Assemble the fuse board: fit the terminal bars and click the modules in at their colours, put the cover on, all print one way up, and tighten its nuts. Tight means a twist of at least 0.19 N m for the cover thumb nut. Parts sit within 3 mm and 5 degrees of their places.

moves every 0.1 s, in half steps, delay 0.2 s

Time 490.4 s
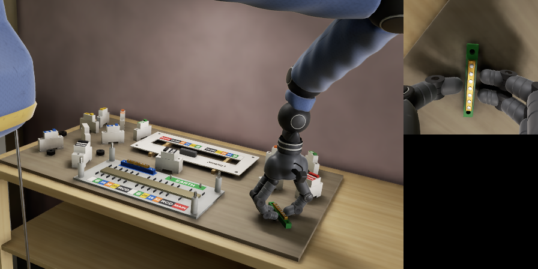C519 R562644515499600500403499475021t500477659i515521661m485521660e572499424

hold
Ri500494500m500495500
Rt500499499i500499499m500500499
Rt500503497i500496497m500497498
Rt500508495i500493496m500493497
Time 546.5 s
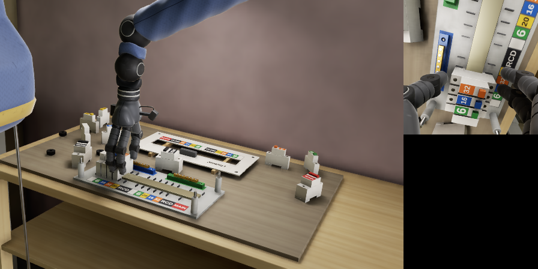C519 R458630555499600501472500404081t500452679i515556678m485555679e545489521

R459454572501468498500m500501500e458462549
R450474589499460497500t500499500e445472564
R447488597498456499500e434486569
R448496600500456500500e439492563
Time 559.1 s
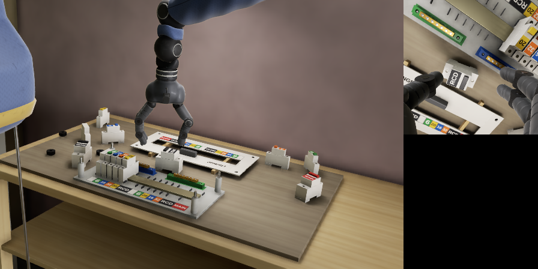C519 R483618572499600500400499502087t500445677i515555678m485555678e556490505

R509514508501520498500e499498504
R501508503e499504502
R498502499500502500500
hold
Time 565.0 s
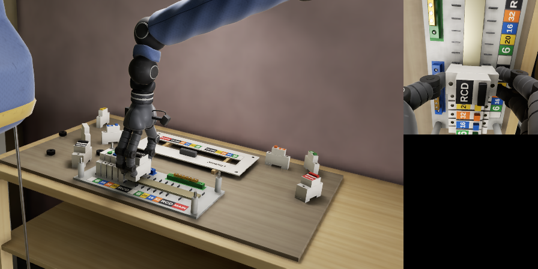C519 R467631549499600499455498411070t500455675i515547678m485547678e554495508

R498506499
R498508499
R497510498
R497514498e500506500
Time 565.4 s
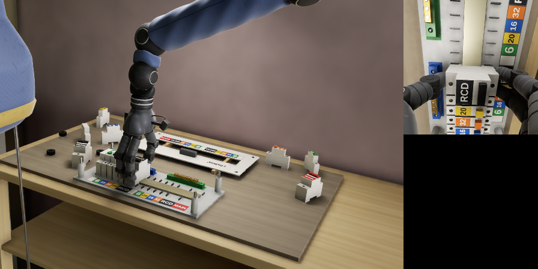C519 R467634549498600498455498411070t500455675i515547678m485547678e554498508

R497516498
hold
hold
R498518499
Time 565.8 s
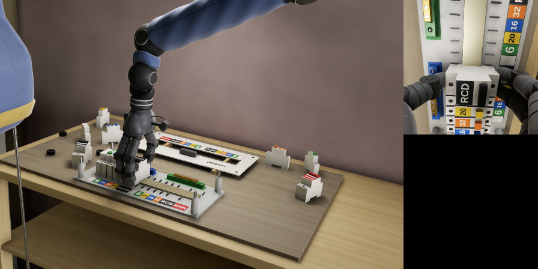C519 R467634549498600498455498411069t500455674i515547678m485547678e553497509

R498520499
R497520498
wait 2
R498510496t500515497i500487499m500487499
R498500496t500500501i500499500m500499500
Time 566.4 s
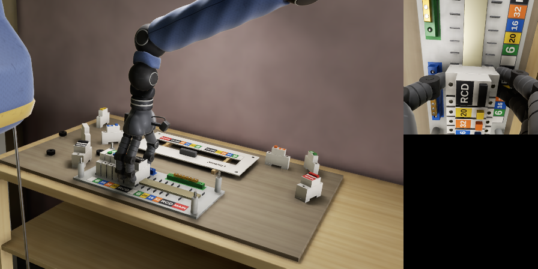C519 R467634549498600498455497411069t500455674i515547678m485547678e553498509

R497498498t500499502i500501500m500501500
R497496498t500498502i500503500m500503500
R496488495t500497502i500503500m500503500
R496482492t500492501i500507500m500507500
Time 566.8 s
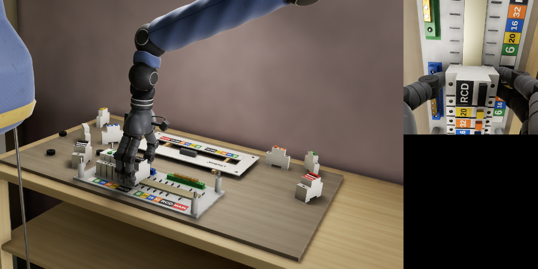C519 R467634549498600498455497411074t500453675i515549678m485549678e553498509

R494486494t500492500i500505500m500505500
Rt500494500i500503500m500503500
Rt500498500
hold
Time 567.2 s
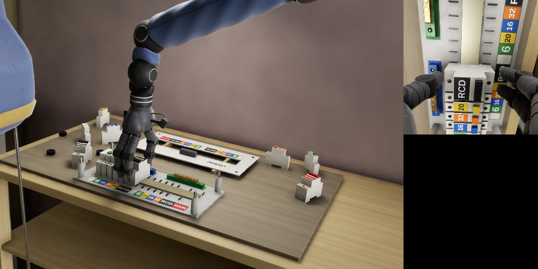C519 R466632548498600499455498411087t500445677i515555678m485555678e554496508

hold
hold
R497486498t500499500i500501500m500501500
R494474501500498500500
R484456516500492500500
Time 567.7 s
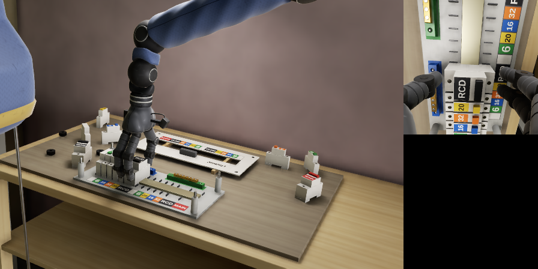C519 R466632548498600498455498411088t500444677i515555678m485555678e554496508

R472444534500486500500e482460531
R455446557499476497500
R442456577499468497500
R435472586500464500500
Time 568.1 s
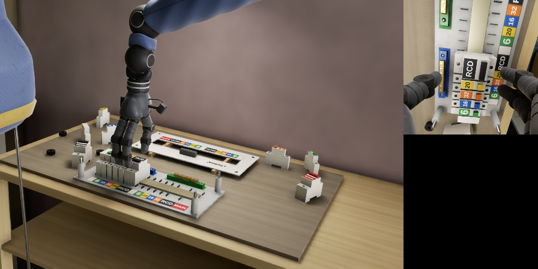C519 R463622554498600498463498407090t500443677i515555678m485555678e552490512

R434484588500462500500e440486575
R433492585503462499500e433492575
R432494587503462499500e429492573
R432498587503462499500
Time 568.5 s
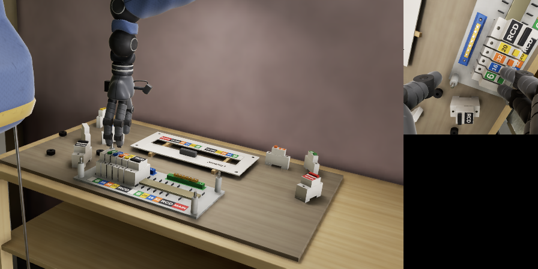C519 R449617573499600498490498400090t500443677i515555678m485555678e538485530

R431498589503462499500
R431498589502462501500
R434496588502462501500
R434498588503462499500e420494555
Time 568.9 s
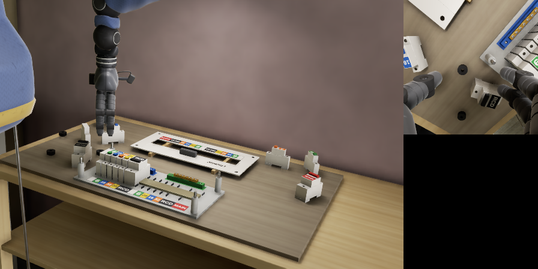C519 R436617591500600498516498401090t500443677i515555678m485555678e521484547

R435498586504464501500e418494551
R440502575504468501500e429500542
R453510560503474499500
R471516536502484501500
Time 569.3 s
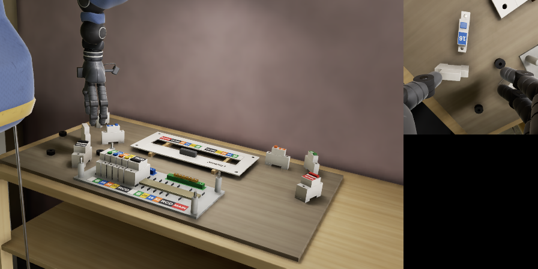C519 R420617613500600499547499412090t500443677i515555678m485555678e503482559

R487516516502492501500
R496510502
hold
hold
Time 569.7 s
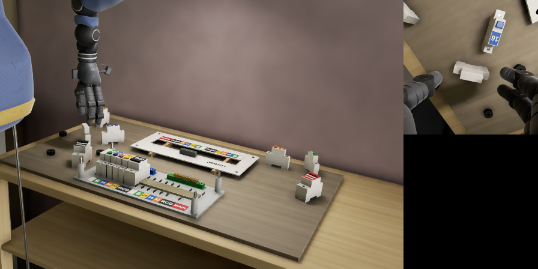C519 R415621620500600499557499418090t500443677i515555678m485555678e493484564

hold
R497510501
R497524501
R498540499
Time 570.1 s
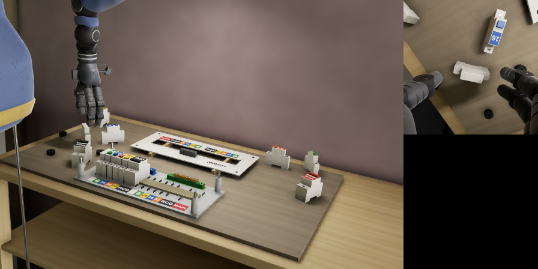C519 R415621620500600500556500417090t500443677i515555678m485555678e493484564

R498548499
R497546498
R497538498
R497524498
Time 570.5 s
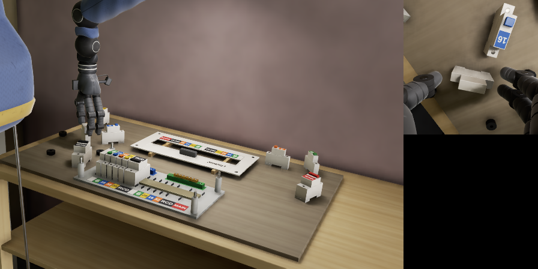C519 R415630621500600500556500417090t500443677i515555678m485555678e492490565

R498512499
hold
hold
hold
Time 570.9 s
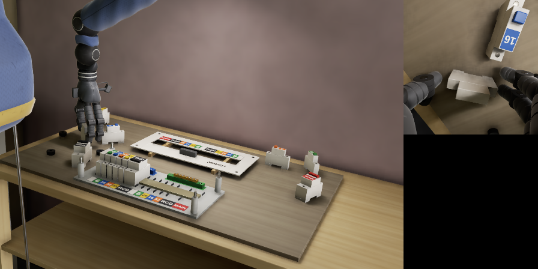C519 R415636620500600500556500417090t500443677i515555678m485555678e491495566

hold
Rt500513500m500489500
Rt500521501m500485501
Rt500523500m500481499
Rt500522499m500481498
Rt500525496m500480497
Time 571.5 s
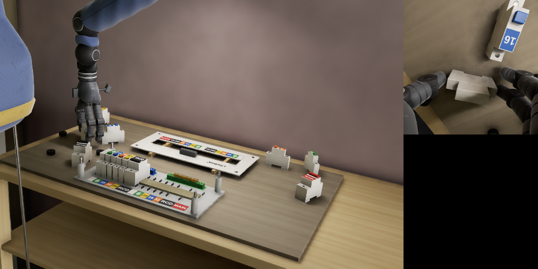C519 R415636620500600500556500417076t500453677i515555678m485548678e491495565

Rm500478497
Rt500521496m500476497
Rt500519496m500473497
hold
